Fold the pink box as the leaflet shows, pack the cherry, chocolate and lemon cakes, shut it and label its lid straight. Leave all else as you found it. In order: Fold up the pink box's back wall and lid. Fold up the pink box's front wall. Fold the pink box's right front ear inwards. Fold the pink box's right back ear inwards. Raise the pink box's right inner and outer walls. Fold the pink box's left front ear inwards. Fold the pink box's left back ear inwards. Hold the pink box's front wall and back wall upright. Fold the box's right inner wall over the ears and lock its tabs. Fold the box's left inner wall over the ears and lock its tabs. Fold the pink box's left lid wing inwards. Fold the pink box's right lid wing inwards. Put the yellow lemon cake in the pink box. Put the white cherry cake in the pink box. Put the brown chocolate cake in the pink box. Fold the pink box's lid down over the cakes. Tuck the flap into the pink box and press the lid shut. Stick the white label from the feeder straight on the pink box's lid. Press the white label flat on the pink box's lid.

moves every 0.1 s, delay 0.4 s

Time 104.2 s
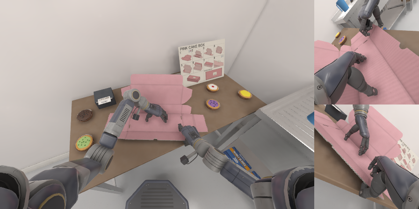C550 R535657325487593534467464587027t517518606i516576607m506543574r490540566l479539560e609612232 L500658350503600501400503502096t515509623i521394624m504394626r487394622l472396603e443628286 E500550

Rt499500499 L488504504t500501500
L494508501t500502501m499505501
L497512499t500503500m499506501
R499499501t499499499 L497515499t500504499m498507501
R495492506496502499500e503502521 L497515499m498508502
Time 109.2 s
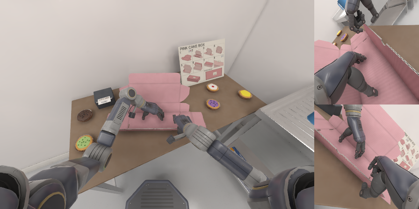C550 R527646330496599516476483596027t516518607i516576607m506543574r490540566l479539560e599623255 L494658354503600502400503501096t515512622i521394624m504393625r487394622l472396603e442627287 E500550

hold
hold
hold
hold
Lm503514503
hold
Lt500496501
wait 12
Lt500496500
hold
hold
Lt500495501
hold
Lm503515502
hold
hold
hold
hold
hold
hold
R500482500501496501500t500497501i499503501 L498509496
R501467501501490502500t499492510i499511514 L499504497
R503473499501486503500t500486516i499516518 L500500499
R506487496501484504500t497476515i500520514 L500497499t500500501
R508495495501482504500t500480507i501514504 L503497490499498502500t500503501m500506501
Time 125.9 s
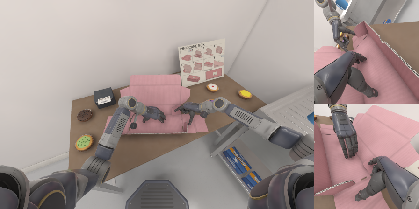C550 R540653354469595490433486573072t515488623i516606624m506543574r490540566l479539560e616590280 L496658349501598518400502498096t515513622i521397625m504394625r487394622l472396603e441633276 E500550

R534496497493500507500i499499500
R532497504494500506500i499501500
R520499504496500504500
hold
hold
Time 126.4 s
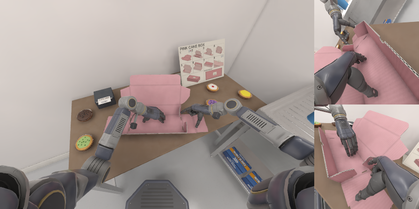C550 R550650347461591485435485574071t515488623i516605624m506543574r490540566l479539560e620592269 L496658349501598519400502498096t515513622i521397625m504394625r487394622l472396603e441633276 E500550

hold
hold
hold
hold
hold
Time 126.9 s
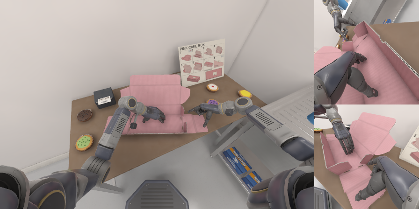C550 R559649348456587479436485575072t515488623i515606623m506543574r490540566l479539560e619594268 L496658349501598518400502498096t515513622i521397625m504393625r487394622l472396603e441633276 E500550

hold
hold
Lt502495501
hold
hold
hold
hold
Lt503495501
hold
hold
Lm500499500
hold
hold
hold
hold
hold
hold
Li500512503
hold
hold
hold
hold
hold
Lm500500501
hold
hold
Lt503495501
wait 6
Lm501500500
hold
hold
hold
hold
R502497499503496498500t500510502i500489502
R505495497507493497500t500516501i500482499
R506495497508492497500t500516498i500484497
R506495496508492496500t500511494i500487489
R507494497508492496500t500511487i501488484e503495497
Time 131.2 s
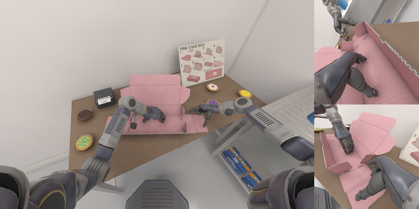C550 R560649348456588479435485575072t515488623i515606624m506543574r490540566l479539560e619593268 L496658349502598519400502498096t515513622i521397625m504394625r487394622l472396603e441633276 E500550

R506495497508491497500t501510485i501490487e503494498
R506496497507491497500t500505491i501497493e502496499
R506496497507491496500t500505494i500499499e501499498
R505498497507491496500t500505498i500497499m500500499r500500499l500500499e500500499
R505500498506491496500t500503498i500499500m499500500r499500500l500499500e500499501
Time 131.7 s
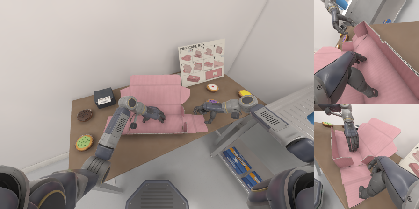C550 R564646347465593487423479560035t516511616i516578611m506543574r490540566l479539560e621592266 L496658349502598519400502498096t515513622i521397625m504393625r487394622l472396603e441633276 E500550

R505501499506490497500t500502499i500497499m500500499r500500499l500500499e500498504
R505503500505490497500t500500499i500501500m500500501r500500501l501500500e499499505
R504505500504490496500
R504506500504489496500
R504507500504489496500
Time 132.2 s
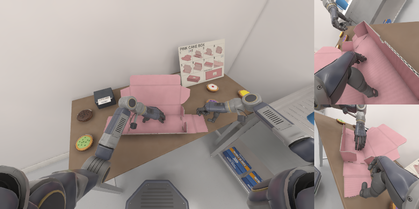C550 R568645345473596495412478543026t516518607i516575607m506543574r490540566l478539559e621591266 L496658349502598519400502498096t515513622i521397625m504393625r487394622l472396603e441633276 E500550

R504509501503489496500
R504511502502489496500 Lm500500501
R503512502502489496500 Lm500500501
R503513502502489496500 Lm500500501
R503514502502489496500e495498514 Lm500501500
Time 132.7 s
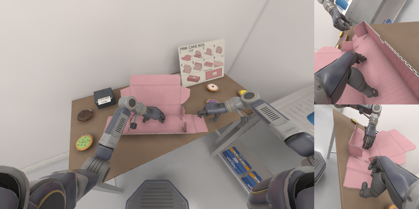C550 R571648345481598498404482522026t516518606i516576607m506543575r490540566l479539559e620591270 L496658349502598519400502498096t516513622i521397625m504393625r487394622l472396603e441633276 E500550

R502517501502492497500e495500511 Lm500500499
R502518501501495497500 Lm500500499
R501512501 Lm500500501
R499504500 Lm500500501
hold
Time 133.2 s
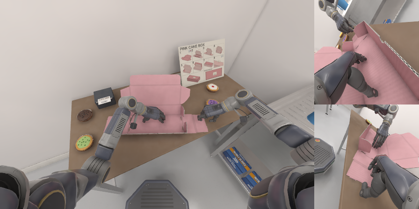C550 R573655347488599499401488501026t516518606i516576607m506543575r490540566l479539559e617591277 L496658349502598519400502499096t515513622i521397625m504394625r487394622l472396603e441633276 E500550

R499500500500500500500
hold
hold
hold
hold
hold
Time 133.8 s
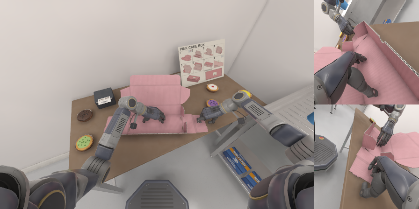C550 R573660347490599499401490498026t516518606i516576607m506543575r490540566l479539559e615593279 L496659349502598519400502499096t515513622i521397625m504393625r487394622l472396603e441633276 E500550

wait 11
Lm500501499
hold
Li501511502
Lm500499500
Lm500499501
hold
hold
hold
hold
hold
hold
hold
hold
R497502500
R495504500
R495505500 Lm500501500
R497506500
R499505500
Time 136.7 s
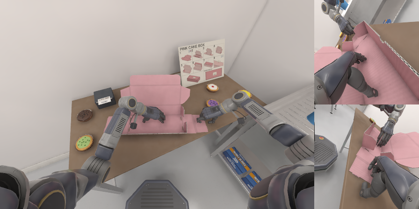C550 R573660347490599499401490498026t516518606i516576607m506543575r490540566l479539559e615593279 L496659349502598518400502499096t516513622i521397625m504393625r487394622l472396603e441633276 E500550

hold
R499502500
R497502500
R495502499
R493502499
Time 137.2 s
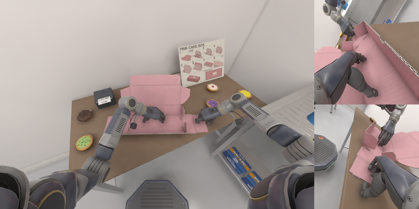C550 R572663347490599499401490498026t516518606i516576607m506543575r490540566l479539559e615594280 L496659349502598518400502499096t516513622i521397625m504394625r487394622l472396603e441633276 E500550

R492502500t501499500
R493502500t501499501
R495502500
hold
Rt500501500
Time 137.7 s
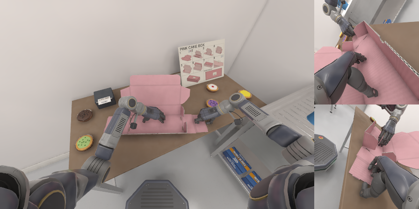C550 R571663347490600499400490498026t516518606i516576607m506543575r490540566l479539559e614594280 L496659349502598518400502498096t515513622i521397625m504394625r487394622l472396603e441633276 E500550

R496502499
R496500499
R496497499500500502500
R496495500t500502499
R496494500500500502500t500503499
R496493499500499502500 Lm500500501
R496492499500499502500t500504498
